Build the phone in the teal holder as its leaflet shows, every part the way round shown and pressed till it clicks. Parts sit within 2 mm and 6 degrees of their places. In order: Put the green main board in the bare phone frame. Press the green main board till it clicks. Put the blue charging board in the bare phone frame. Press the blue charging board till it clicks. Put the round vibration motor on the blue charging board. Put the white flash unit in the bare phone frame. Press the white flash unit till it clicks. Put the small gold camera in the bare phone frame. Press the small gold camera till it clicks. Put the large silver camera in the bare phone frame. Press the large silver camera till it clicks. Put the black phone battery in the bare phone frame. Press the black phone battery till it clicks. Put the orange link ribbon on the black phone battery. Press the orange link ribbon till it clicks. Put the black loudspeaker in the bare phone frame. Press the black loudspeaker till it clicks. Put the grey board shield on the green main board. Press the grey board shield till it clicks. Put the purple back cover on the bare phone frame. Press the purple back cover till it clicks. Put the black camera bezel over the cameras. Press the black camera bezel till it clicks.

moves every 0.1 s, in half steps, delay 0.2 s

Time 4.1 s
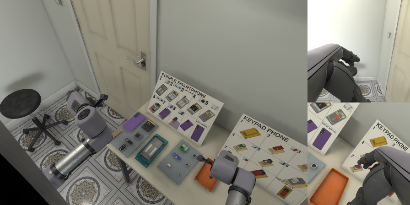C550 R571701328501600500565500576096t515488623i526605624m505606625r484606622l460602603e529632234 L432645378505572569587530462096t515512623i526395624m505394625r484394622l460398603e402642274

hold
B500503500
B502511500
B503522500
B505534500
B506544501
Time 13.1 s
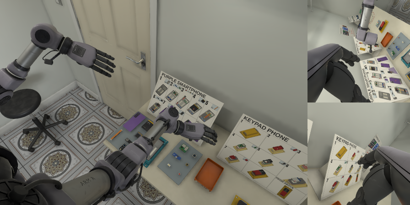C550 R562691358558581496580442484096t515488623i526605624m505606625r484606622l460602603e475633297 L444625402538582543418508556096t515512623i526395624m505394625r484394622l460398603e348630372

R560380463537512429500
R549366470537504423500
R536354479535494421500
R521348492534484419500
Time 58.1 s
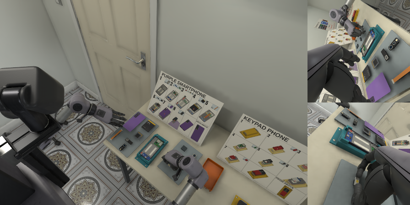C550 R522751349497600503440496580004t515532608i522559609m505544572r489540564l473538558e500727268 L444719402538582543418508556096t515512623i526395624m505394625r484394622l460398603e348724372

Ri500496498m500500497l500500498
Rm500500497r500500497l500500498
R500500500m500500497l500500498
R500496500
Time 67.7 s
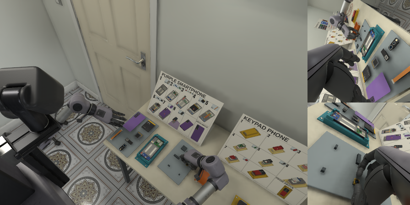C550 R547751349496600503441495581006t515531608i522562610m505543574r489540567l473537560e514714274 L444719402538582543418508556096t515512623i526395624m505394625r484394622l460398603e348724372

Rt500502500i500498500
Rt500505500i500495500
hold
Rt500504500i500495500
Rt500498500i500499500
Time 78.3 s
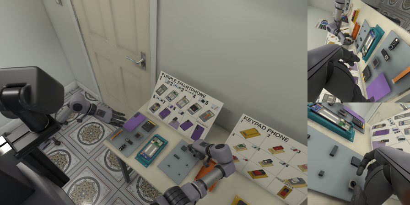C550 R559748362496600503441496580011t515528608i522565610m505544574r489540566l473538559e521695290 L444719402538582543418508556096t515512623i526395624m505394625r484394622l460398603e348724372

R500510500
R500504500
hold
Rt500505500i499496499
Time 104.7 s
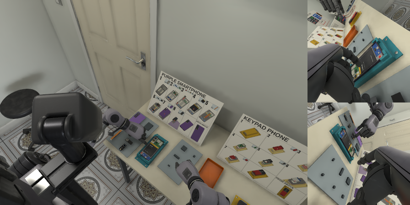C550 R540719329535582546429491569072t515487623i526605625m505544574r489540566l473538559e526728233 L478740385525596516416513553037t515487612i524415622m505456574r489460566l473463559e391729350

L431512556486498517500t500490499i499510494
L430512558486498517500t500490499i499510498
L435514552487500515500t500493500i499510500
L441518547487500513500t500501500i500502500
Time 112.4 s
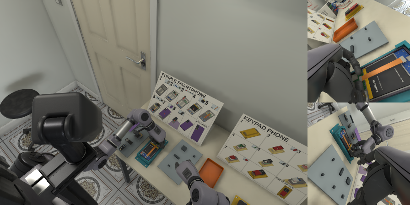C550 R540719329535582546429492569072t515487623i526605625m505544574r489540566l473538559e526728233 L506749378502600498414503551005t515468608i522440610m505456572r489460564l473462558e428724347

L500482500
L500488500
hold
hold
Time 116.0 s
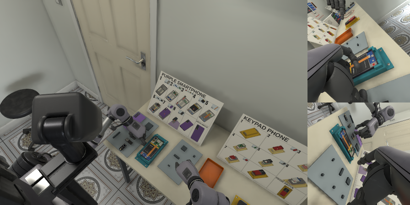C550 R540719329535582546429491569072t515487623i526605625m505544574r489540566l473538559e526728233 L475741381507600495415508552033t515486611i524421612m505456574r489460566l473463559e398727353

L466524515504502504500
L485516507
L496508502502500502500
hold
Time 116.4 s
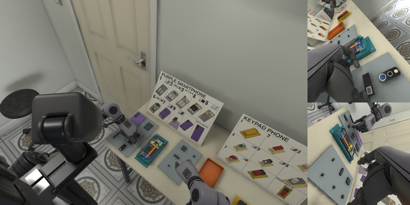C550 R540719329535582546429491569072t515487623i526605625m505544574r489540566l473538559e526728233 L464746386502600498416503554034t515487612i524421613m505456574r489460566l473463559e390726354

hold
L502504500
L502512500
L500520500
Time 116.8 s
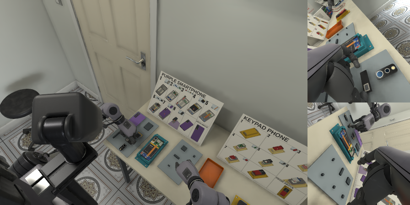C550 R540719329535582546429492569072t515487623i526605625m505544574r489540566l473538559e526728233 L464746386501600499416502554034t515487612i524421613m505456574r489460566l473463559e391726354

L500524498500502500500
L500518498
L500510500t500498498i500501498
L500506502t500495497i500505497
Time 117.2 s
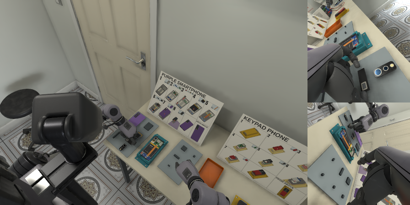C550 R540719329535582546429492569072t515487623i526605625m505544574r489540566l473538559e526728233 L464750386501600499416502555034t515487612i524421613m505456574r489460566l473463559e391727353

Lt500495497
L500502500t500496499i500504499
L500502498t500499499i500503499
Lt501497499i500505499m500500499r500500499l500500499
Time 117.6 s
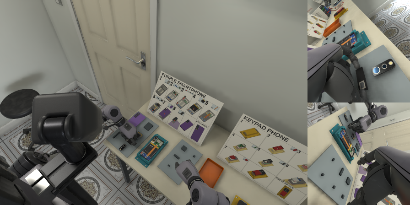C550 R540719329535582546429492569072t515487623i526605625m505544574r489540566l473538559e526728233 L464751386501600499416502555028t515483609i524424610m505456574r489460566l473463559e391727352

Lt501495499i500506499m500500497r500500497l500500497
L500502500
Lm500500497r500500497
Lm500500497r500500497l500500498
Lm500500497l500500498
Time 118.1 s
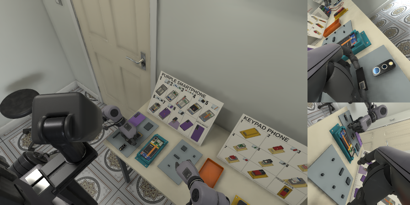C550 R540719329535582546429492569072t515487623i526605625m505544574r489540566l473538559e526728233 L464751386501600499416502555028t515484608i523425610m505456571r489460563l473463557e391727352

Lm500500497r500500497l500500498
L500498500
L500492500m500500497r500499498l500499498
L502484498
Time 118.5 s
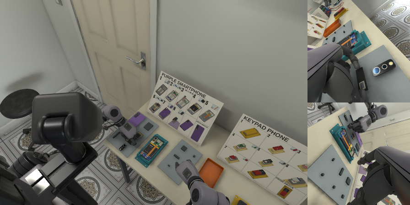C550 R540719329535582546429492569072t515487623i526605625m505544574r489540566l473538559e526728233 L464751386501600499416502555028t515484609i523425610m505456567r489460559l473463554e391727352

L509476493498500498500
L524470478496498496500m500499499r500499499l500499499
L540468461496498496500
L557472447496498496500
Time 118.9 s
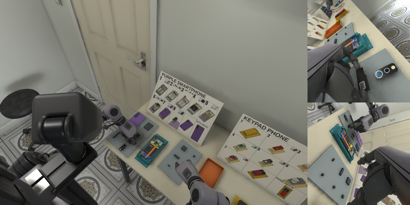C550 R540719329535582546429492569072t515487623i526605625m505544574r489540566l473538559e526728233 L466747384503600498416503554028t515484609i523425610m505456565r488459558l473461553e392727353

L566478440494498495500
L570486434495498493500
L570494436495498493500
L564502440
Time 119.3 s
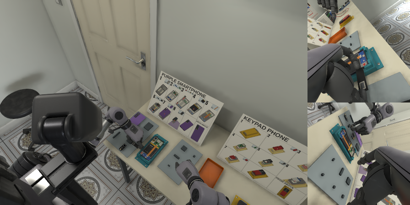C550 R540719329535582546429492570072t515487623i526605625m505544574r489540566l473538559e526728233 L479742372506600495416508553029t515484609i523425610m505455565r488458558l472461552e404731346

L553508451496498496500
L535512467496498496500
L520514482
L507510493
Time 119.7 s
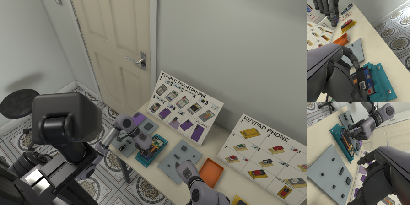C550 R540719329535582546429492570072t515487623i526605625m505544574r489540566l473538559e526728233 L490743362509599492415512552029t515484609i523425610m505455565r488458558l472461552e413734337

hold
hold
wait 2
L500508500498500502500
L502514500494502503500
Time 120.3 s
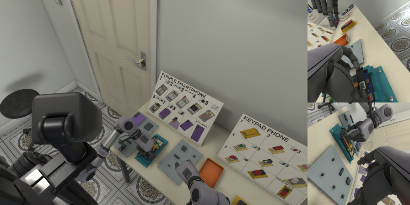C550 R540719329535582546429492569072t515487623i526605625m505544574r489540566l473538559e526728233 L491745361509599492415512552029t515484609i523425610m505455565r488458558l472461552e414734335

L502516500494502503500
L502510502496500502500
hold
hold
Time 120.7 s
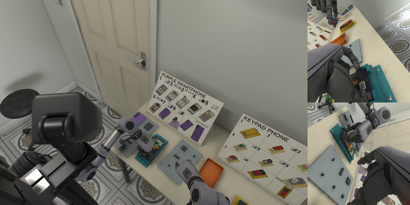C550 R540719329535582546429492570072t515487623i526605625m505544574r489540566l473538559e526728233 L491748361507599488415513552029t515484609i523425610m505455565r488458558l472461552e414734336

hold
L500502500
L498504498t501496499i500505498
L498504498498500500500t500499500i500502500
Lt500501500i500499500
hold
Lt500502500i500498500
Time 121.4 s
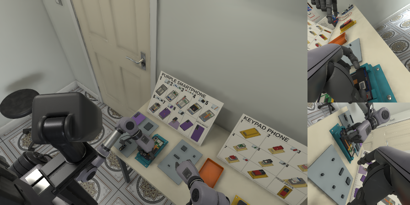C550 R540719329535582546429492569072t515487623i526605625m505544574r489540566l473538559e526728233 L491748361507599488415513551029t515484608i523425610m505455565r488458558l472461552e414734336

hold
Lt500503501i500498500
L498500500t500504501
L498494500t501504501
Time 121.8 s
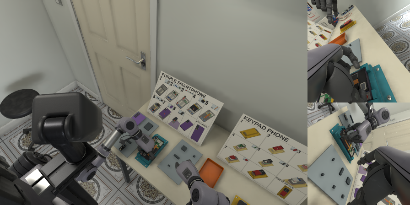C550 R540719329535582546429492569072t515487623i526605625m505544574r489540566l473538559e526728233 L491748361507599488415513551030t515484608i524423610m505455565r488458558l472461552e414734336

L498488500t501504501
L500484500t501501500m500500501r500500501l500500501
L502488500t500498499m500501505r500501504l500501504
L500494500t500497499m500501507r500501505l500501505
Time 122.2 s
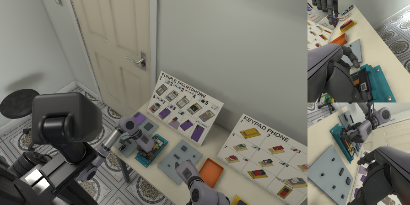C550 R540719329535582546429492569072t515487623i526605625m505544574r489540566l473538559e526728233 L491746361507599487415513551035t516488609i524422610m505455565r488458558l472461552e414733336

L500498500i500500499m500501507r500501506l500501505
Lm500500505r500501505
L502500500t500499500l500501502
L507500493500500498500
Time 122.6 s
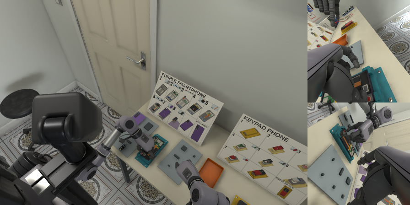C550 R540719329535582546429492569072t515487623i526605625m505544574r489540566l473538559e526728233 L491745361507599487415513551031t516486608i524422610m505457572r489459563l473462558e414733337

L515500485501500494500l500500501
L524502478501500492500
L528504475501500490500
L522506480501500492500
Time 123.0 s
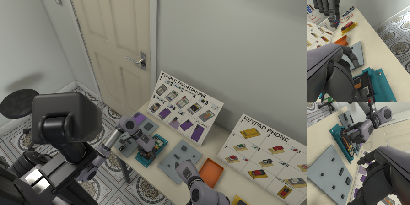C550 R540719329535582546429492570072t515487623i526605625m505544574r489540566l473538559e526728233 L494745358510599488416515551031t516485608i524422609m505456574r489460566l473462559e416734334

L511508489501500494500
L502508498
L500508500
L500510500
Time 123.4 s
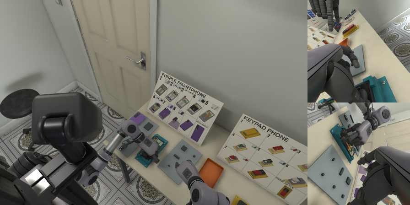C550 R540719329535582546429492569072t515487623i526605625m505544574r489540566l473538559e526728233 L497746355515598488416519552031t516485608i524422609m505456574r489460566l473462559e417735330

L500510500
L500510500
L500512500
hold
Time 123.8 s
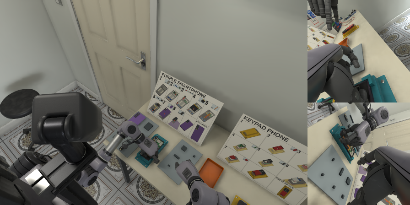C550 R540719329535582546429492569072t515487623i526605625m505544574r489540566l473538559e526728233 L497747356515598488416519552030t516484608i524422609m505456574r489460566l473462559e417735330

L500508498
L500498498t498502501
L498486500
L489474511
L480468522
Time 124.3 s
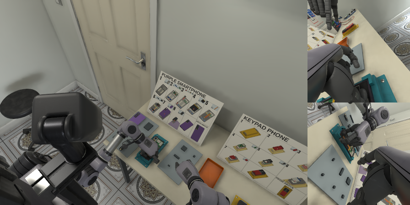C550 R540719329535582546429492570072t515487623i526605625m505544574r489540566l473538559e526728233 L497746356514598488416519551031t515485609i524422609m505456574r489460566l473462559e417735330

L484476521t500499500
hold
hold
hold
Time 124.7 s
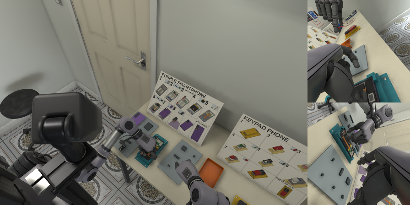C550 R540719329535582546429491569072t515487623i526605625m505544574r489540566l473538559e526728233 L494742359515598488416519551031t515485609i524422609m505456574r489460566l473462559e415734335

L490488521502500502500
L480480546504500504500
L469482573507500509500
L462494589507502509500
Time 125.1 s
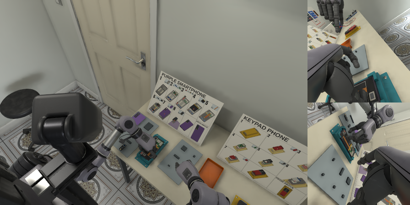C550 R540719329535582546429492569072t515487623i526605625m505544574r489540566l473538559e526728233 L492740364513599490416517552030t515484609i524422609m505456574r489460566l473462559e414732339

L457504598507502511500
L455512598507500511500
L460518589509500509500
L465522577507500507500
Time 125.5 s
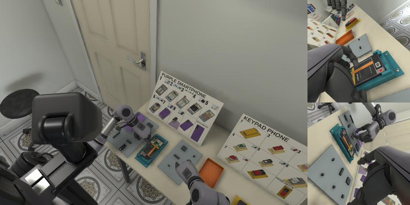C550 R540719329535582546429491569072t515487623i526605625m505544574r489540566l473538559e526728233 L483741384506600494416508553030t515484609i524422609m505456574r489460566l473462559e409726353

L475526556505500507500
L485526537506500505500
L495518516
L497508506502500502500
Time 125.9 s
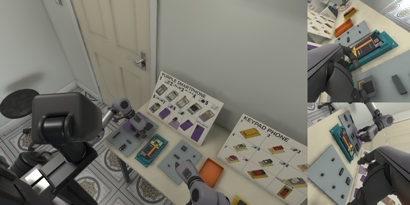C550 R540719329535582546429492569072t515487623i526605625m505544574r489540566l473538559e526728233 L478746395502600498416503553030t515484609i524422609m505456574r489460566l473462559e406722359

hold
hold
L502506498
L502514498
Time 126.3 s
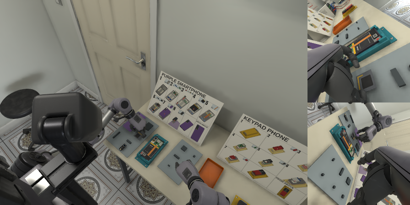C550 R540719329535582546429492569072t515487623i526605625m505544574r489540566l473538559e526728233 L478746395501600498416502553030t515484609i524422609m505456574r489460566l473462559e406722359

L500522500
L500526500
L500520500
L500512500
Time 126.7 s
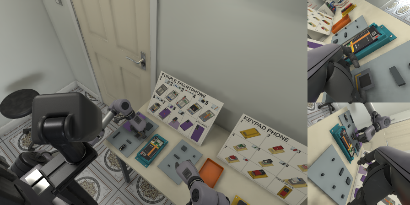C550 R540719329535582546429492569072t515487623i526605625m505544574r489540566l473538559e526728233 L478750395501600498416502553030t515484609i524422609m505456574r489460566l473462559e406723358

L500504500
hold
Lt501499499i500502500
Lt500496499i499505500
Lt500496500
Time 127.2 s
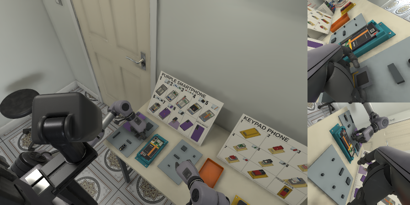C550 R540719329535582546429492569072t515487623i526605625m505544574r489540566l473538559e526728233 L478751395501600498416502553030t515484609i524423609m505456574r489460566l473462559e406723358

Lt500495500i500505500
Lt500495500i499505500
hold
Lt500499500i500502500
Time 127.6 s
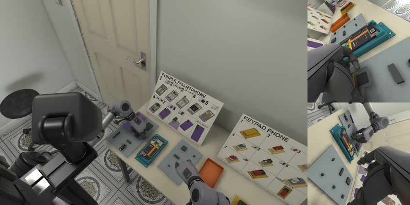C550 R540719329535582546429492569072t515487623i526605625m505544574r489540566l473538559e526728233 L478751395501600498416502553023t515480608i523428610m505456574r489460566l473462559e406723358

Lt501497499i500504498m500500497r500500498l500500498
Lr500500497
Lt501495499i500505498m500500497l500500497
Lm500500497r500500497
Lm500500497r500500497l500500498
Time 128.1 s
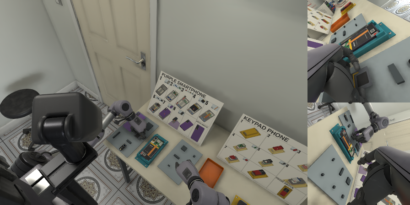C550 R540719329535582546429492569072t515487623i526605625m505544574r489540566l473538559e526728233 L478751395501600498416502553023t515480608i523428609m505456571r489460564l473462558e406723358

Lm500500497l500500498
Lm500500497r500500497l500500498
L500496500
L500490500m500500497r500499498l500499498
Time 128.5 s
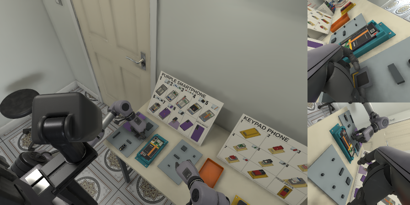C550 R540719329535582546429492569072t515487623i526605625m505544574r489540566l473538559e526728233 L478751395501600498416502553023t515480608i523428609m505456568r489460560l473462555e406723358

L504482498
L511478495
L527472486m500499500r500499499l500499499
L546470478
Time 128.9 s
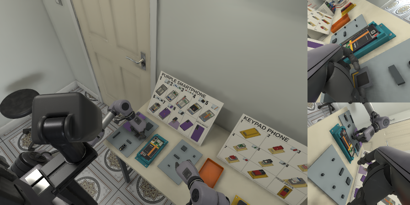C550 R540719329535582546429492569072t515487623i526605625m505544574r489540566l473538559e526728233 L478749395501600498415502553023t515480609i523429609m505456565r488459558l473461553e407722358

L567472470500498500500
L578480465
L582488463500498498500
L582494461500498498500
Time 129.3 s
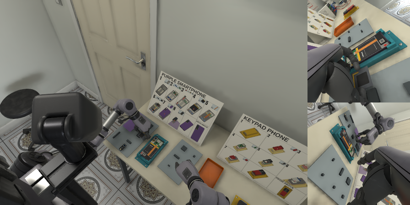C550 R540719329535582546429492570072t515487623i526605625m505544574r489540566l473538559e526728233 L489743390501600498415502553023t515480609i523429609m505455565r488458557l472461552e417722356

L574502465
L561510471500498500500
L540516482
L521514490
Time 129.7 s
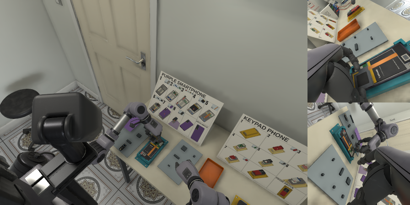C550 R540719329535582546429492570072t515487623i526605625m505544574r489540566l473538559e526728233 L505743383502600498415502552023t515480609i523429609m505455565r488458557l472461552e429720351

L508510497
hold
hold
hold
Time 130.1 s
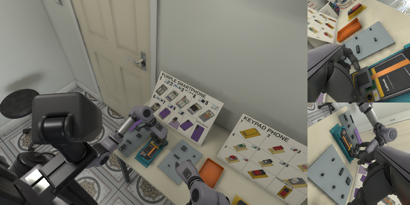C550 R540719329535582546429492569072t515487623i526605625m505544574r489540566l473538559e526728233 L509745381502600498414502551023t515480609i523429609m505455565r488458557l472461552e431720350

L500506500500500502500
L500514500497500506500
L500514500
L502510500498498504500
L500506500
